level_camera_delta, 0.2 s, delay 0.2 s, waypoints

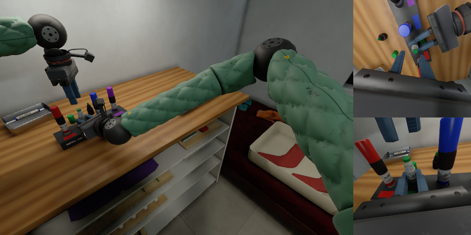R -357 380 501, -84 17 52, 52 0 85, 20. L -357 290 509, 0 100 0, 22 0 -98, 36. Base. Camera 437, 0 59 80, 100 0 0

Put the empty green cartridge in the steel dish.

R500500501500499499480 L503543491499500500500 B500500500
